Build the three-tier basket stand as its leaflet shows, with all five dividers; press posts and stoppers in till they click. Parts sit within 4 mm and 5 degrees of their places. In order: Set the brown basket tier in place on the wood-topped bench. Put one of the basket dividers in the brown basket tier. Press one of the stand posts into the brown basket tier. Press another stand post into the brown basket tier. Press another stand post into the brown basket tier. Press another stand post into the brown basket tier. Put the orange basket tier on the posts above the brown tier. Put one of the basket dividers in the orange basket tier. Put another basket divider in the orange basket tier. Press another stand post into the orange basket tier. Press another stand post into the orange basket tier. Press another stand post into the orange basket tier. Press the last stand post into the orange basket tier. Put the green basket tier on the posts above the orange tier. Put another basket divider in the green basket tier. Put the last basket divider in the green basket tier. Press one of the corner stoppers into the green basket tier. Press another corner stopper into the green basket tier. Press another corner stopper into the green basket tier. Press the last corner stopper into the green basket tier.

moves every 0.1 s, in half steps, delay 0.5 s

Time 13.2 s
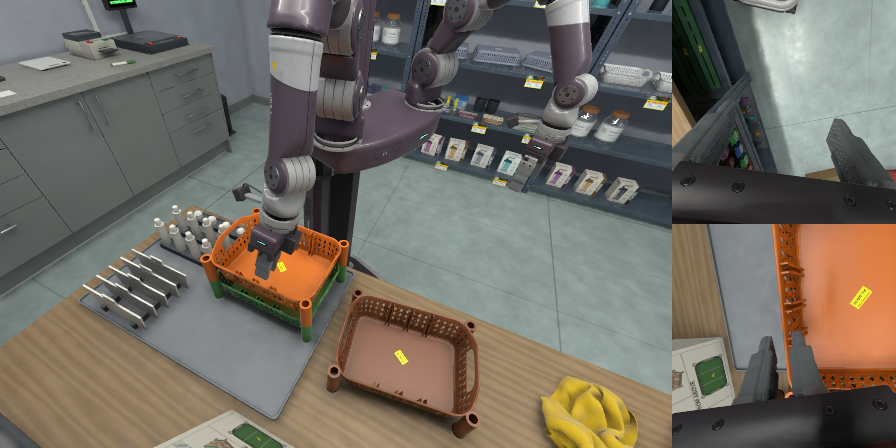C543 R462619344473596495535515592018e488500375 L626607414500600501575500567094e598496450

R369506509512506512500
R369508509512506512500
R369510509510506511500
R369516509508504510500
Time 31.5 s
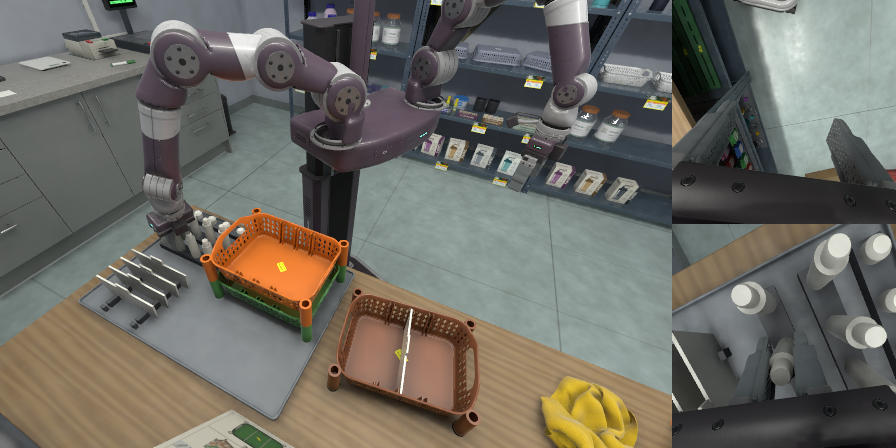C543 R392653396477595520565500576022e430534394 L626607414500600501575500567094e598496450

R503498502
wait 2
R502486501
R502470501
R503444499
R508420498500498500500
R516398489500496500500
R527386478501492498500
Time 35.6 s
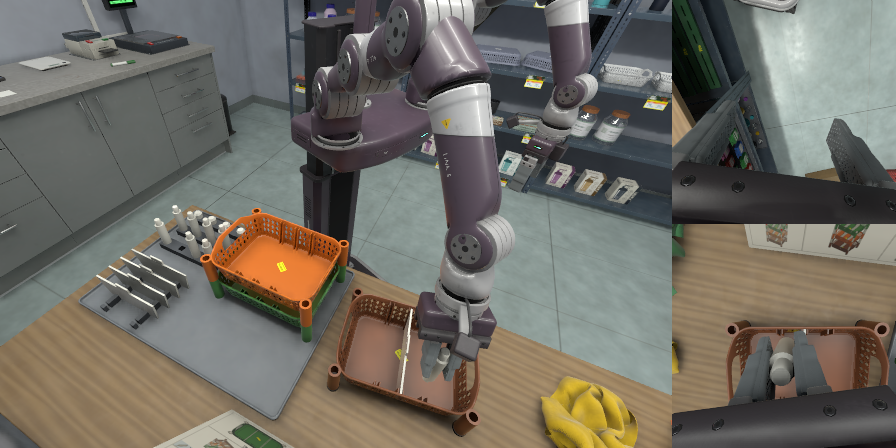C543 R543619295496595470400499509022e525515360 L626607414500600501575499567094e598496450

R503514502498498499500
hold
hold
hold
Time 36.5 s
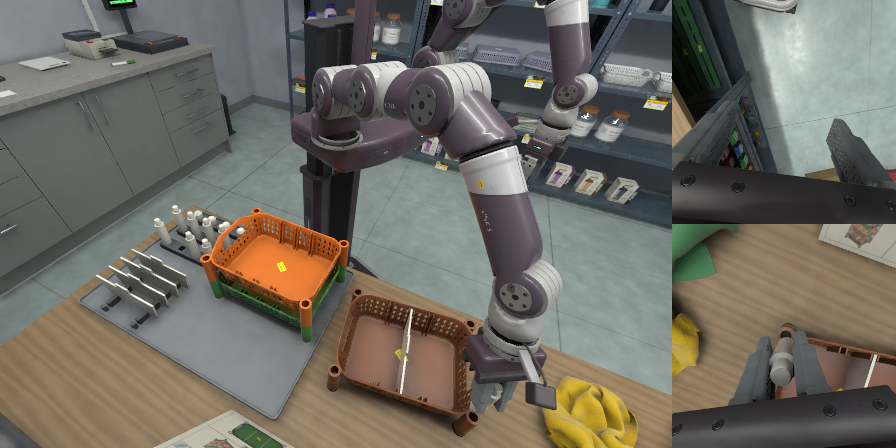C543 R563632288503595469400500491022e536534355 L626607414500600501575500567094e598496450

R501508498
R499508502
R499508502
R499510502
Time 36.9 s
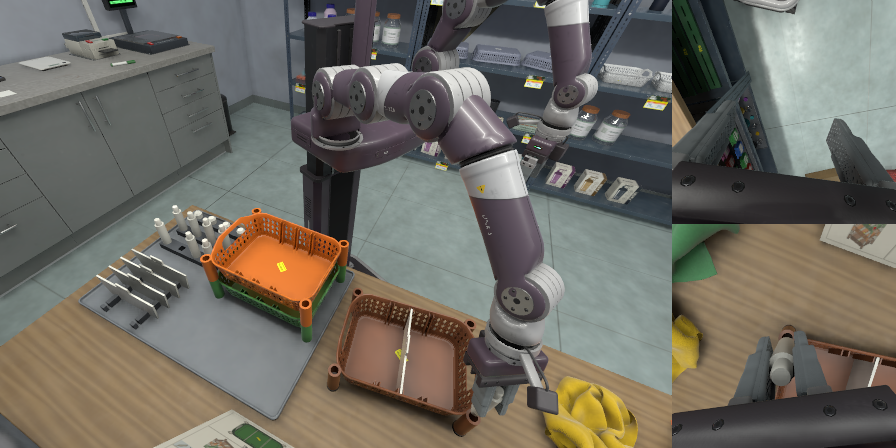C543 R563633287503595469400500491022e536536355 L626607414500600501575500567094e598496450

R501510503
R501508503
R499508502
R498508503
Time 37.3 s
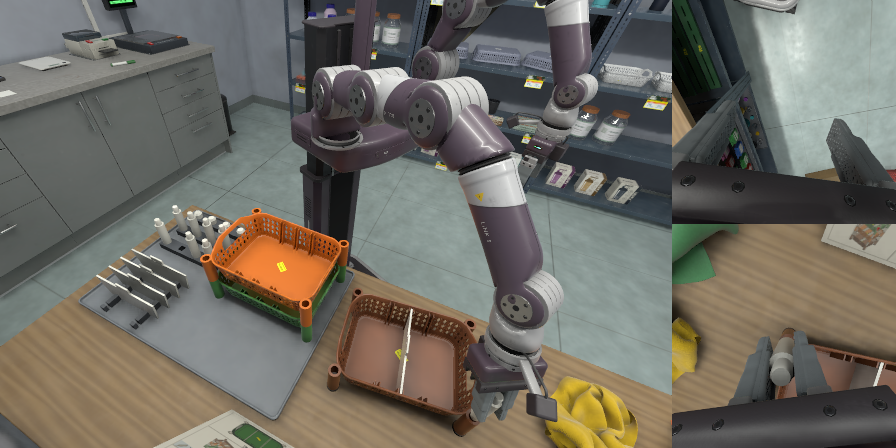C543 R564635286503595469400500491022e536538354 L626607414500600501575500567094e598496450

R498510503
R501508503
R501508503
R499514502
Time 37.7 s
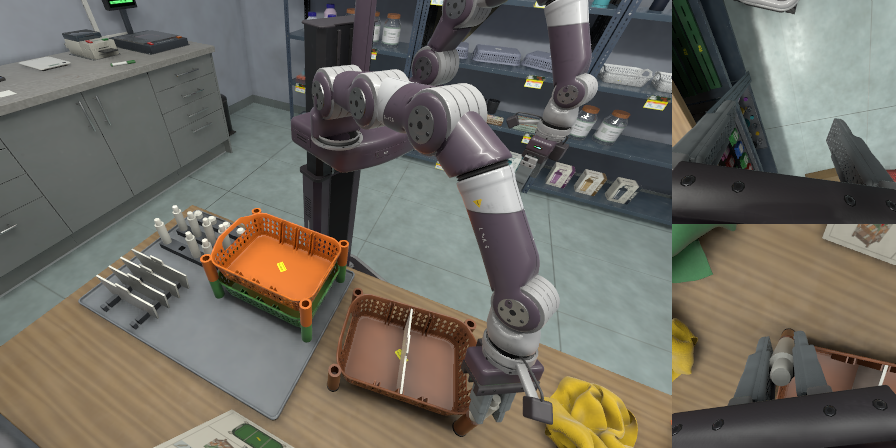C543 R564638286502595469400500491022e536541354 L626607414500600501575500567094e598496450

R498518503
R498522503
R499528502
R500500500500500500500
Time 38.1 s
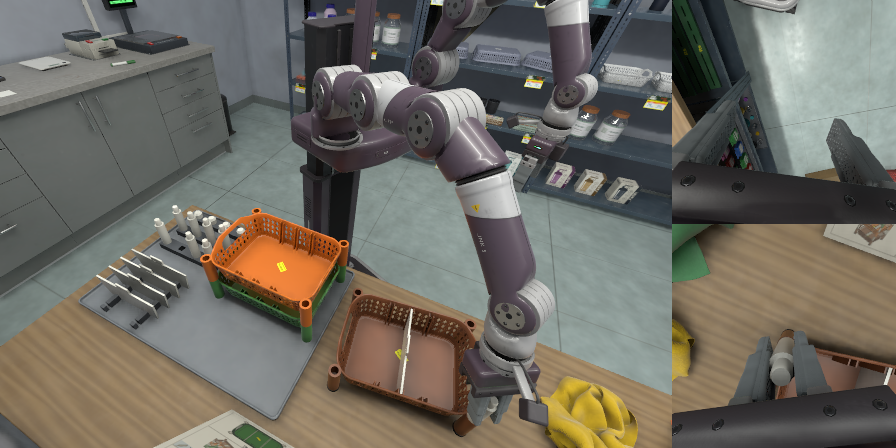C543 R564639286503595469400500491022e536542353 L626607414500600501575500567094e598496450

R499500502
hold
hold
L498498503
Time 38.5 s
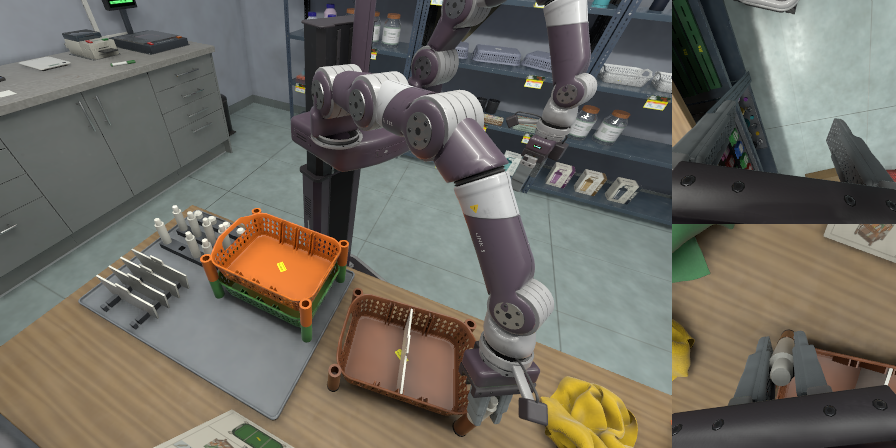C543 R563640286503595469400500491022e536543353 L626607415500600501575500567094e598496450

hold
R499498502
hold
hold
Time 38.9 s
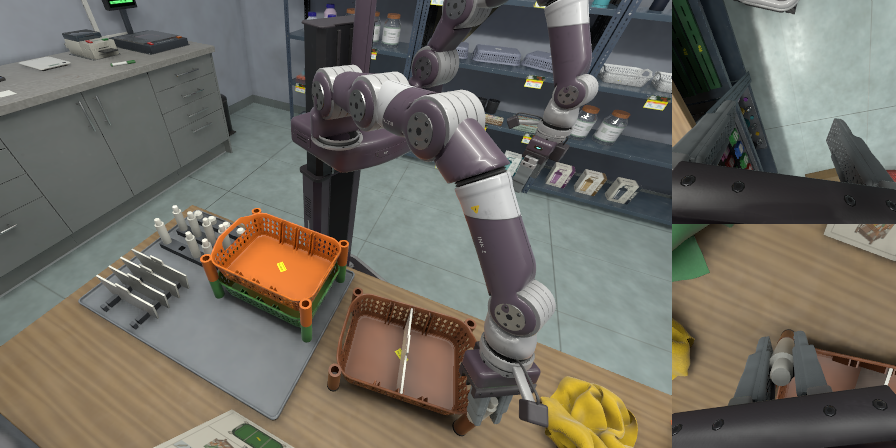C543 R564640286503595470400500491022e536542353 L626607414500600501575500567094e598496450

hold
hold
hold
hold
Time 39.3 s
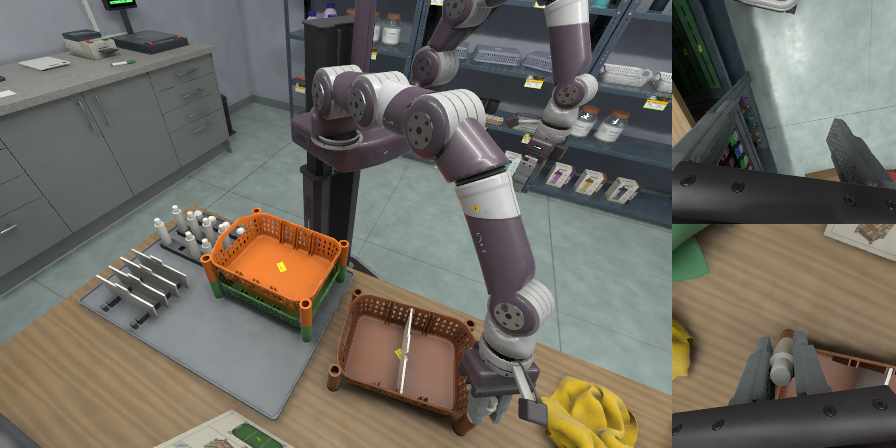C543 R564640286503595469400500491022e536542353 L626607414500600501575500567094e598496450

hold
hold
R499498502500500500516
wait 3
R501492503
R501480503
R499460502
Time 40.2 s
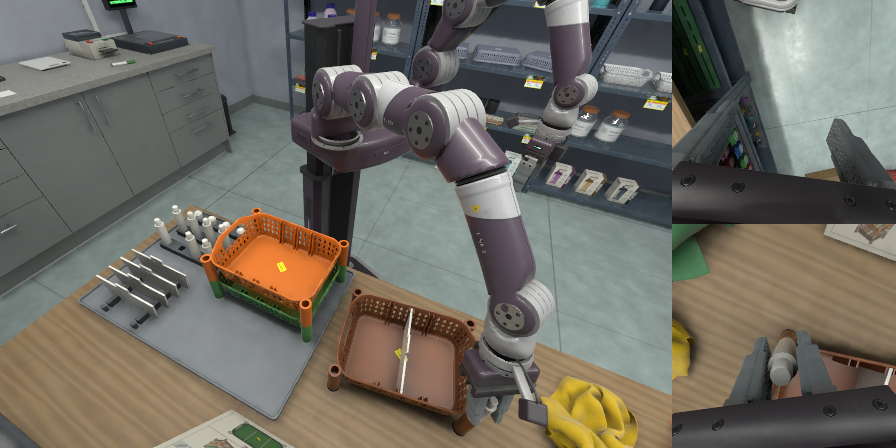C543 R563640286503595470400500491038e536542353 L626607414500600501575500567094e598496450

R498434503
R486416512500504500500
R458410529500512500500
R428424548500520500500
R404450564500528500500
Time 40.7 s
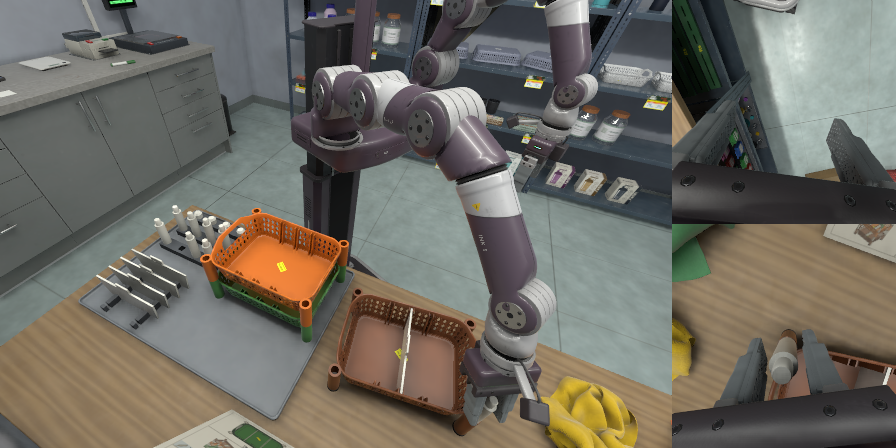C543 R564638286503595469400500491038e536541354 L626607414500600501575500567094e598496450

R390472572502534501500
R384484576503538502500
R384492578502540501500
R386496579502542501500
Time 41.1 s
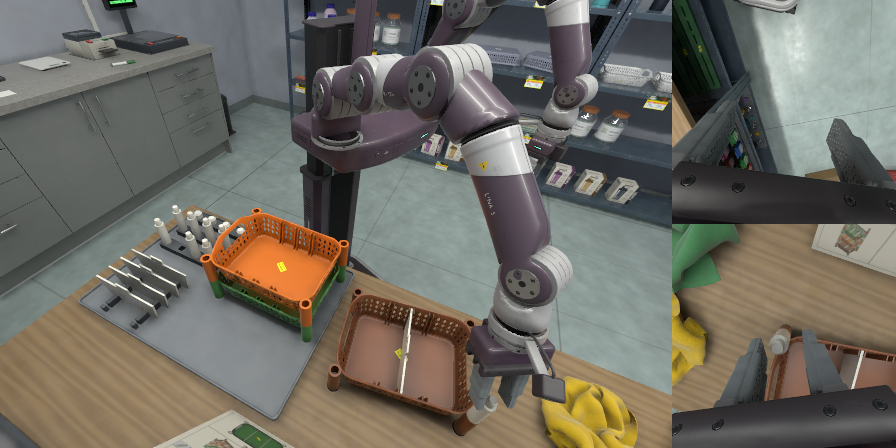C543 R558620290501595468400500497038e531520359 L626607414500600501575500567094e598496450

R386498579503544499500
R385500581502548501500
R384502583502550501500
R387504582502548501500
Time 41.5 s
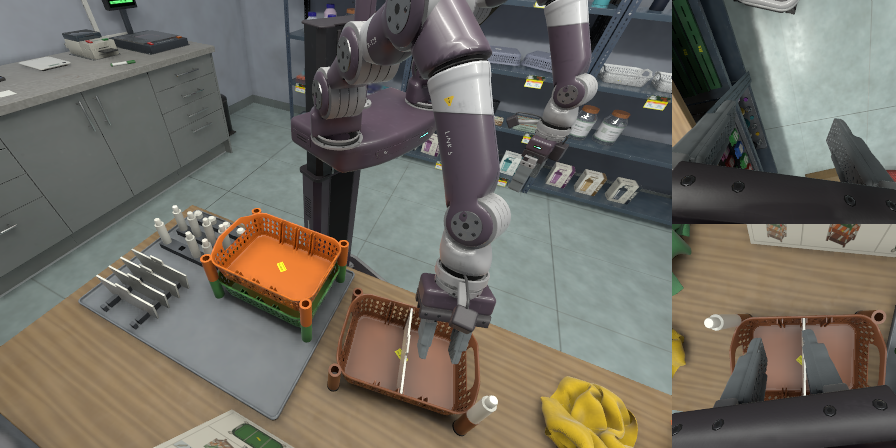C543 R538614303495595469402501518038e523508365 L626607414500600501575500567094e598496450

R387506582503550502500
R386506584503552502500
R388506585502552501500
R389506586502552501500
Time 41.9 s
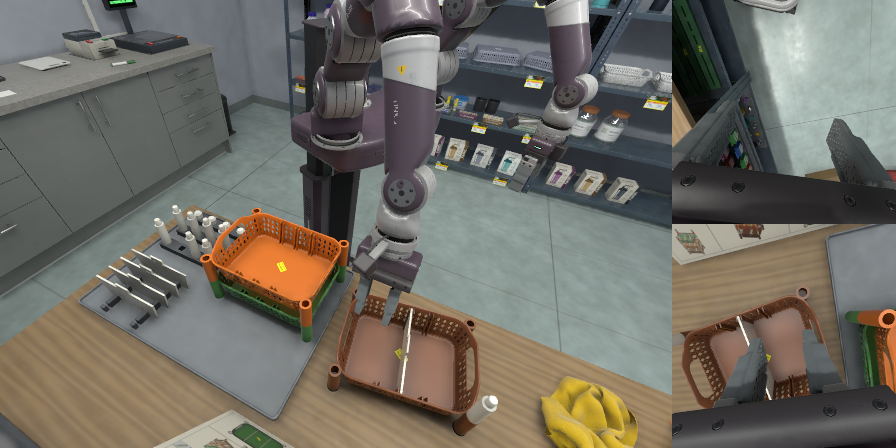C543 R513614320486595472413502549038e513499372 L626607414500600501575500567094e598496450

R389508586501552503500
R389508586501552503500
R392508585502550501500
R391510587502550501500
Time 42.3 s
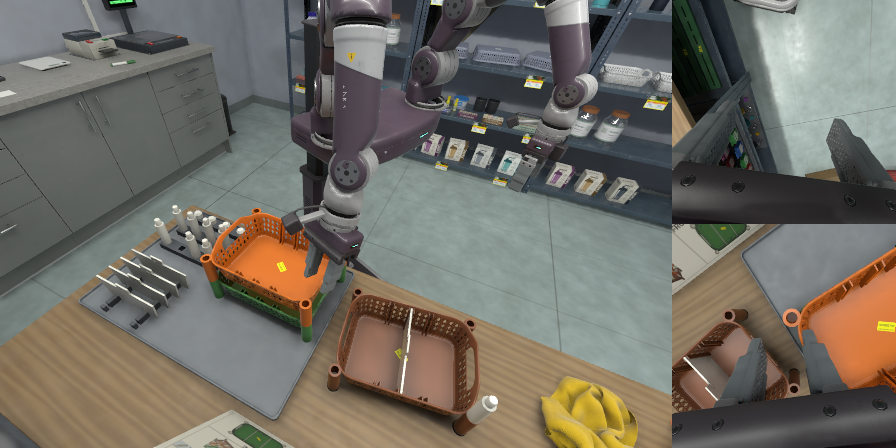C543 R489615337477595480436501577038e502497378 L626607414500600501575500567094e598496450

R390510589501550503500
R392510590502548504500
R395512589503548502500
R396514587502546501500
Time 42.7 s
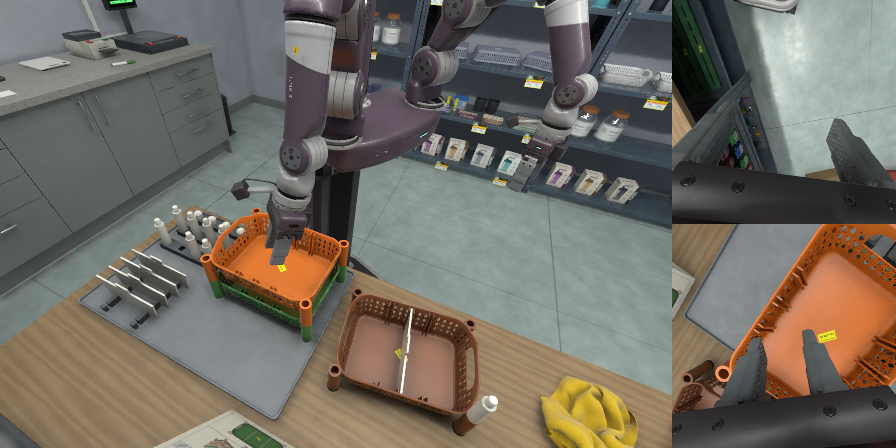C543 R466617355472595490470501595038e489497386 L626607414500600501575500567094e598496450

R396516587501544503500
R397520588502542504500
R397524588502538504500
R398530586501536503500
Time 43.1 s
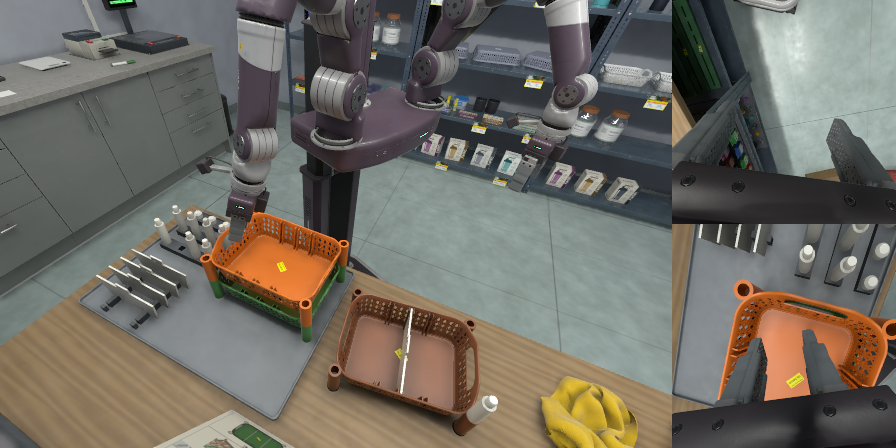C543 R440620375471596502510501600038e471500393 L626607414500600501575500567094e598496450

R411536577502530501500
R428542564502524501500
R450542542501516503500
R475534523501508503500
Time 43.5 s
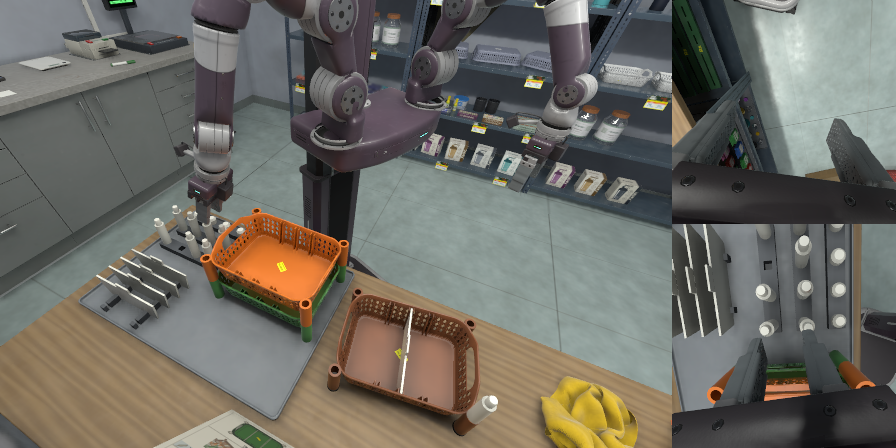C543 R421623391472596511537500593038e459503398 L626607414500600501575500567094e598496450

R492522509
hold
hold
hold
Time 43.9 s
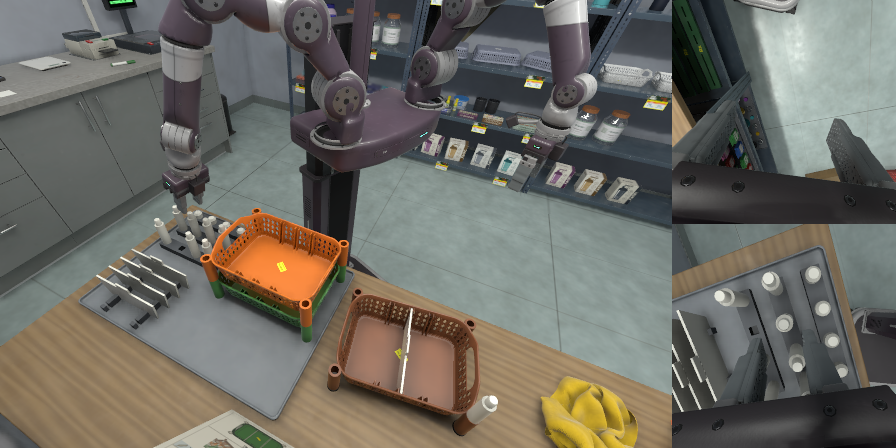C543 R402632407476596517557500582038e443513406 L625607414500600501575500567094e598496450

hold
R500508500
R500518500
R501532498
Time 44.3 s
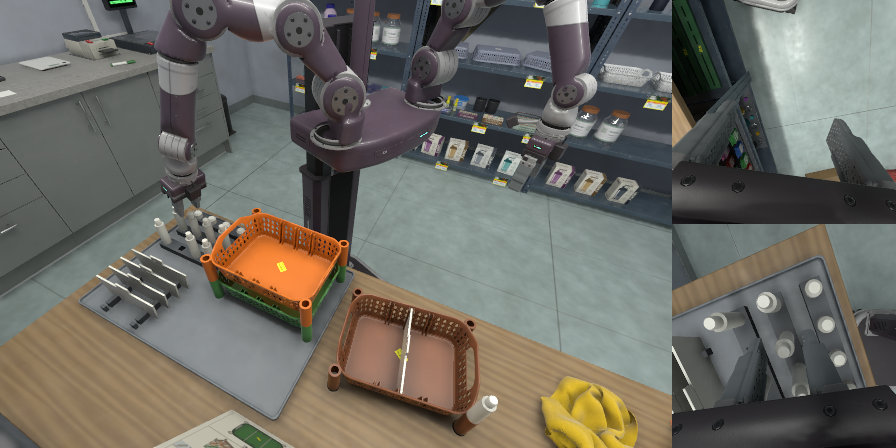C543 R399637410476595518560500580038e439518407 L626607414500600501575500567094e598496450

R501546498
R501552498
R502548501501500503500
R502534501e493534496 Le500502500
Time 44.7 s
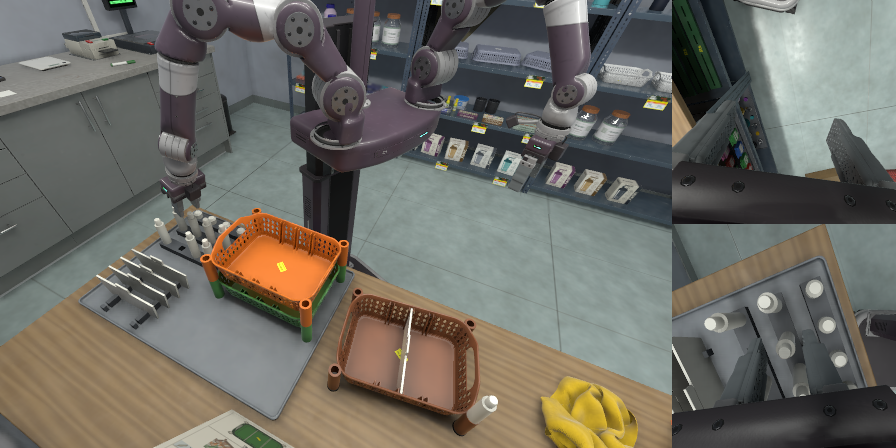C543 R399638410476595518559500580038e439519407 L626607414500600501575500567094e598496450

R502520501
R502510501
hold
hold
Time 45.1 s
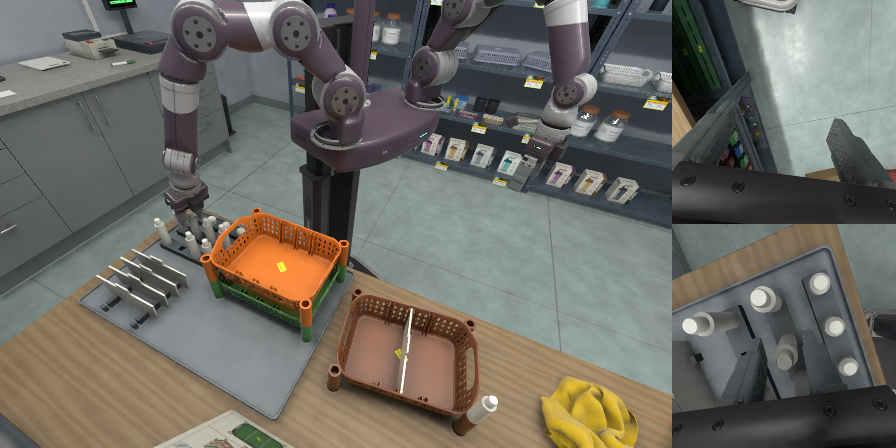C543 R398648409476595518560500580038e437528406 L626607414500600501575500567094e598496450

R502498501500500500462
hold
hold
hold
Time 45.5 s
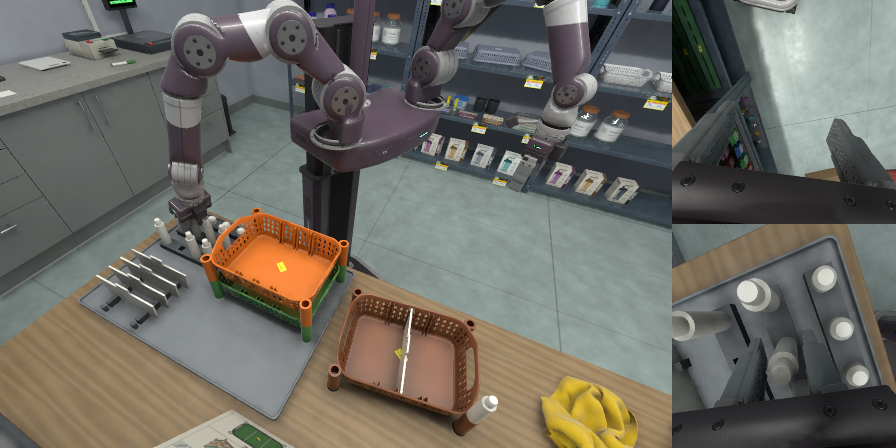C543 R399653410475595519559500580038e436533405 L626607414500600501575500567094e598497450

hold
hold
R502486501
R502468501
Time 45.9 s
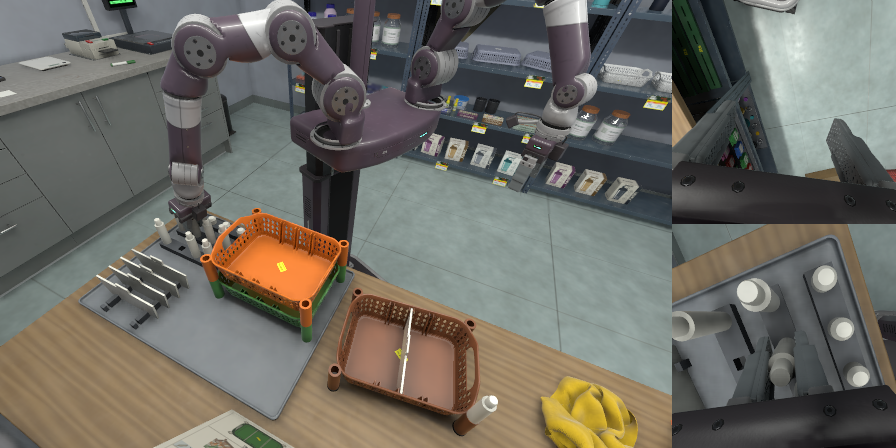C543 R399654410475595519559500580023e436533405 L626607414500600501575500567094e598497450

R502444501
R505420496
R516398489498498499500
R528386479501494498500
R545390466501490498500
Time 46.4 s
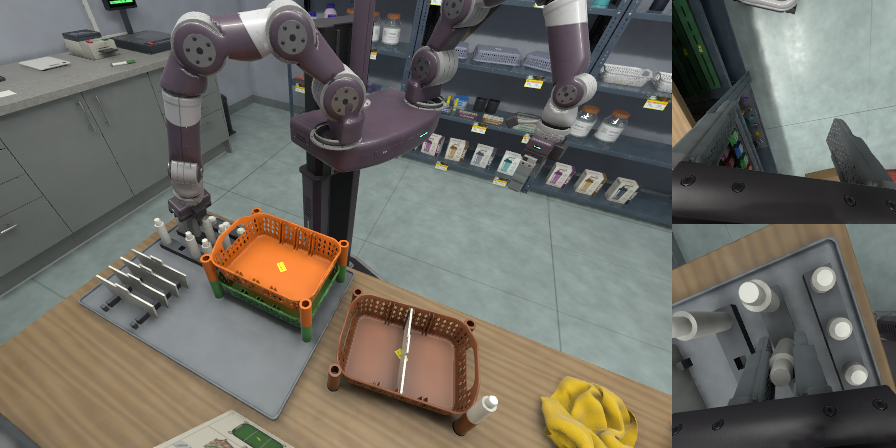C543 R399652410475595519559500580022e436532405 L625607414500600501575499567094e598497450

R562404453501488498500
R578424439501484498500
R590442430499478497500
R596462427499474497500
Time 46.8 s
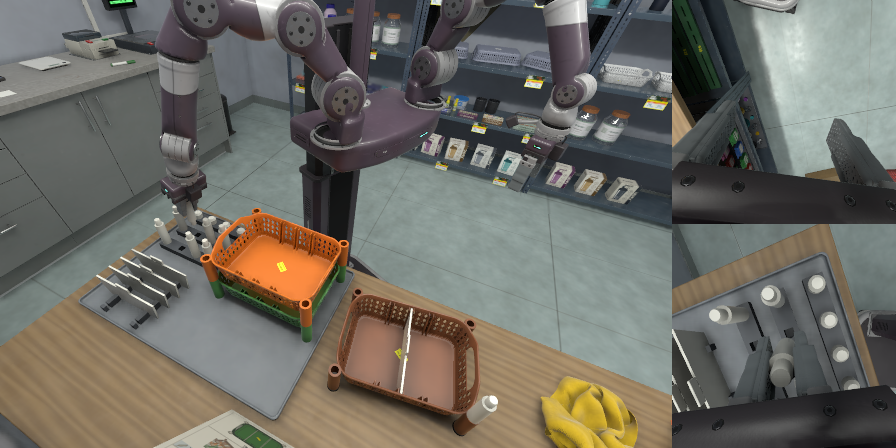C543 R400633408474595518558501581022e440517406 L626607414500600501575499567094e598497450

R601478427499472497500
R608490427499470497500
R611496429498468496500
R614498432498466496500
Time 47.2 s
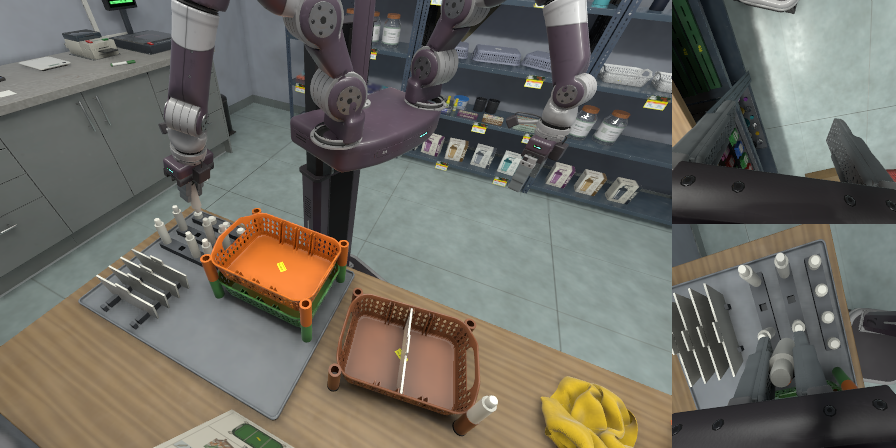C543 R414614396472595516549500587022e455498402 L626607414500600501575499567094e598497450

R612498436499464497500
R615498438499464497500
R619498440499462497500
R617498443499462497500
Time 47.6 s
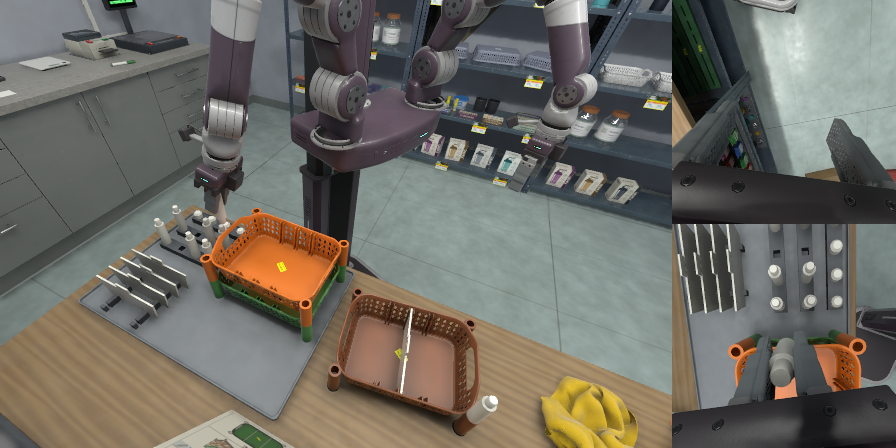C543 R436609379469595510529500596022e472492396 L626607414500600501575499567094e598497450

R619498447500462496500
R622500451499462495500
R621502453498462496500
R623502456499462497500
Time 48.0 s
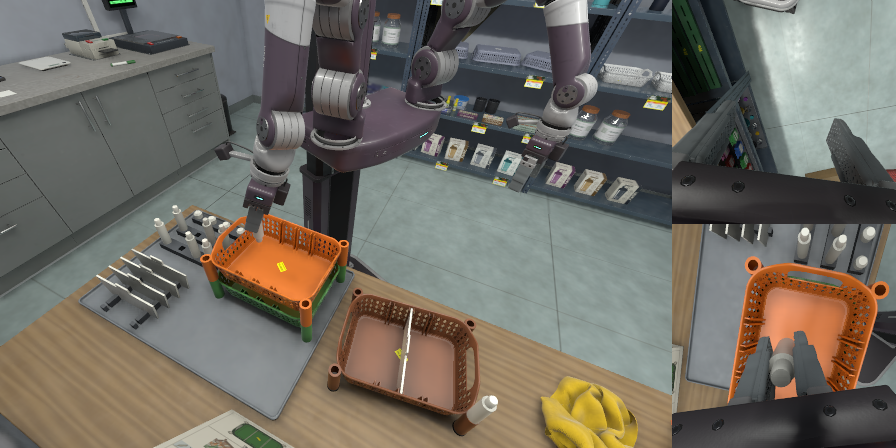C543 R460608365467595501503500600022e487490391 L626607414500600501575499567094e598497450

R624504459502462497500
R624504462500462496500
R627506466499462497500
R627508470499464497500
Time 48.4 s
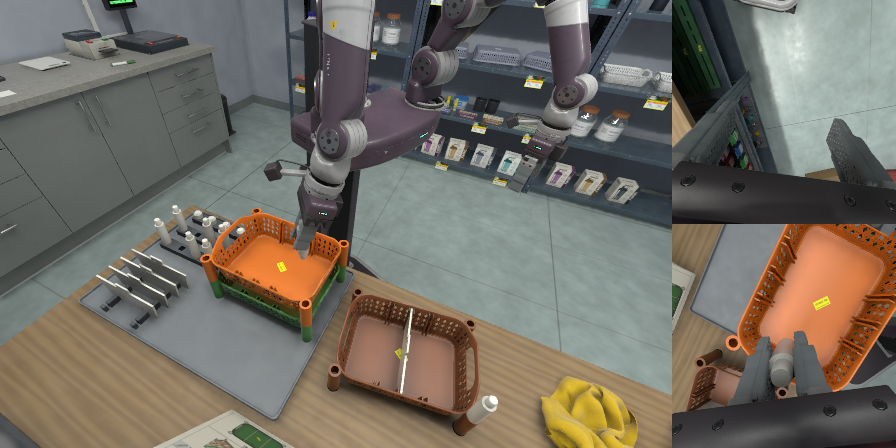C543 R485608353469595492475500597022e500490387 L626607414500600501575499567094e598497450

R629510474499466497500
R628512475499468497500
R629516478499468497500
R627522482499470497500
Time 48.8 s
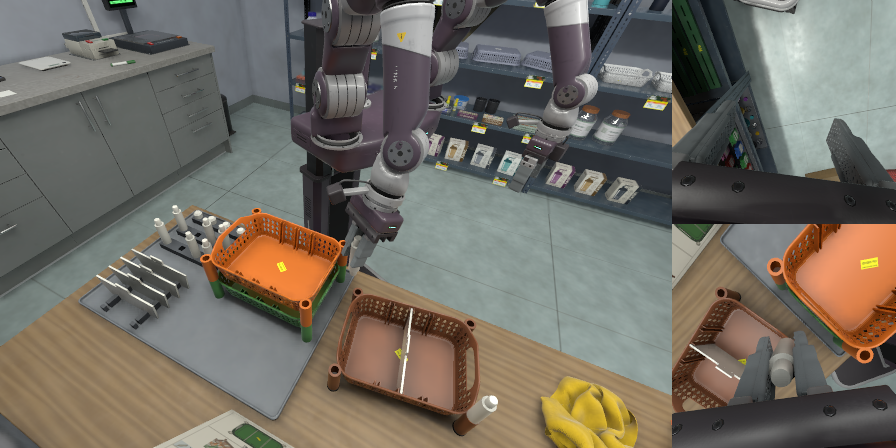C543 R512609344472595484449499586022e514492384 L626607414500600501575499567094e598497450

R626526486499472497500
R624536490499474497500
R613546492499478497500
R591558495499484497500
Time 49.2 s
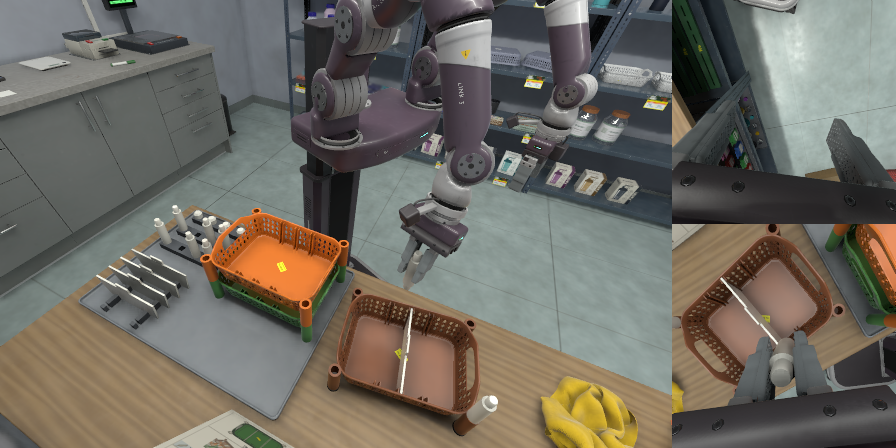C543 R539612337477595478430499571022e528498381 L626607414500600501575499567094e598496450

R561560499499488497500
R532548500
R511534502
R501516503
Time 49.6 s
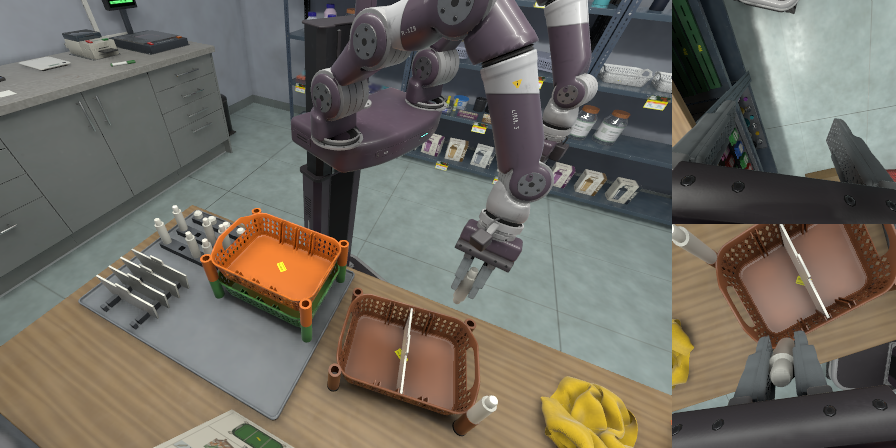C543 R566619334482595475417499556022e543508380 L626607414500600501575500567094e598496450

hold
hold
hold
hold
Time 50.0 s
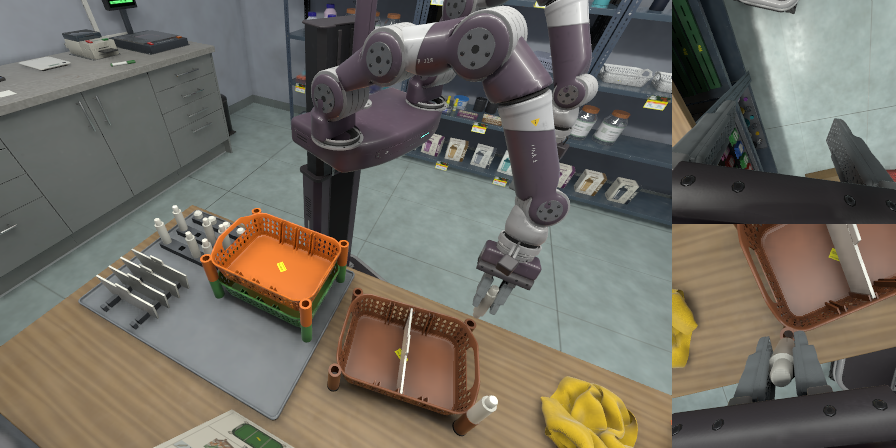C543 R577630333484595473414500550022e553521378 L626607414500600501575500567094e598496450

hold
R497498501
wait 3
R497500501
R494504499
R493506496
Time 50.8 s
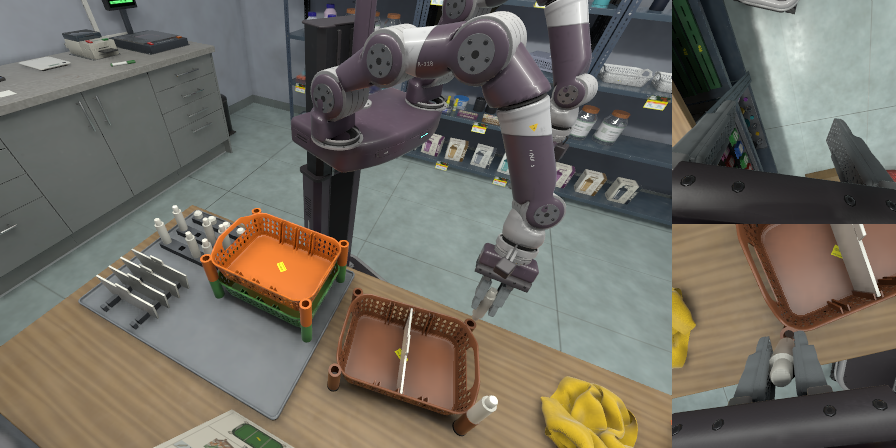C543 R577632333485595473414500550022e553522377 L626607414500600501575500567094e598496450

R491506495
R491506495499500502500
R494508499
R497508501
R499508502
R499510502
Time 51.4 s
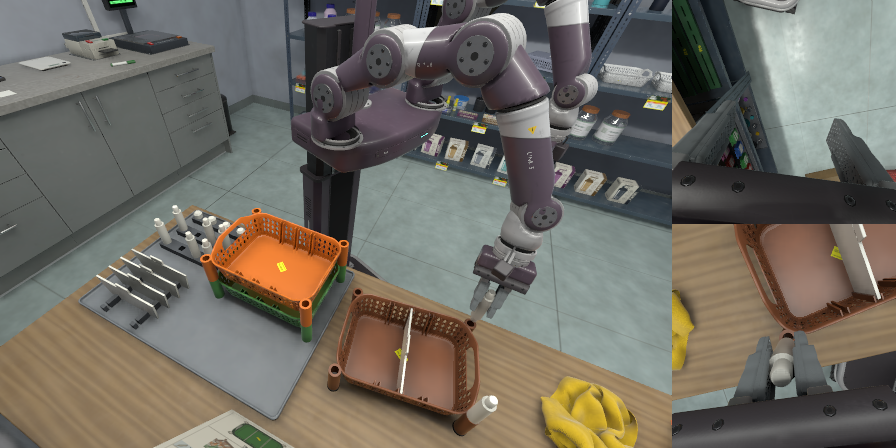C543 R576633332485595473414500550022e553523376 L626607414500600501575500567094e598496450

R499510502
R499510502
R499510502
R499508502
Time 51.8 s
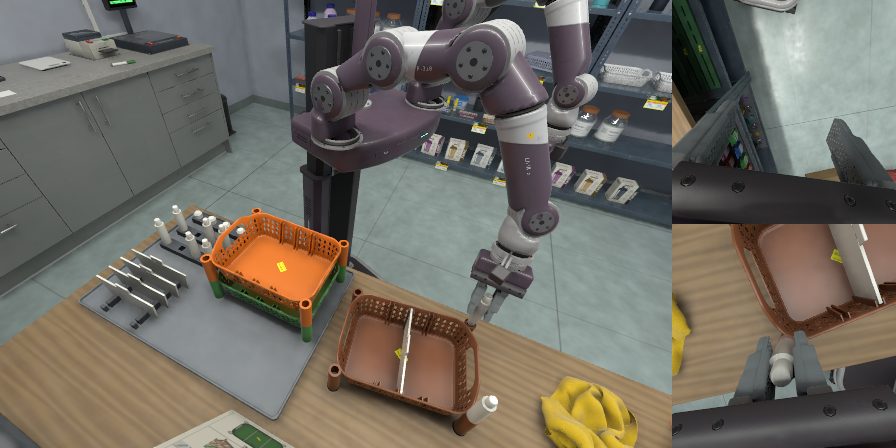C543 R576635332484595473414499550022e553525376 L626607414500600501575500567094e598496450

R497508501
R497510501
R499510502
R499514502
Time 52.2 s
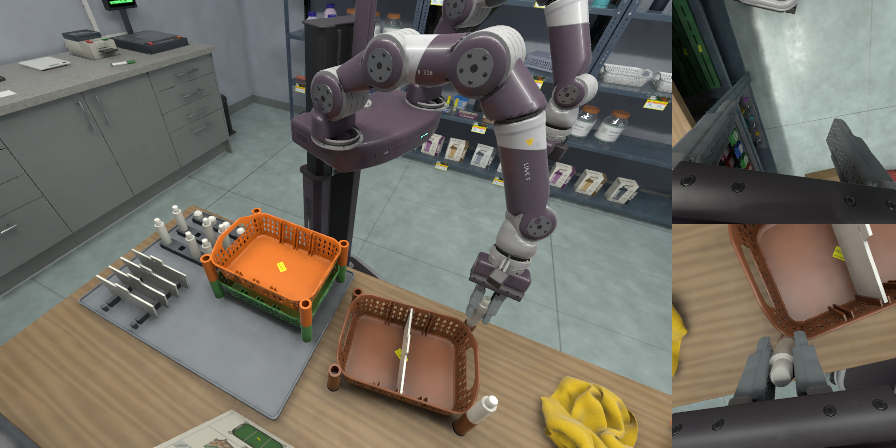C543 R576637332484595473414499550022e554527375 L626607414500600501575500567094e598496450

R497518501
R497524501
R497526501
R499500502
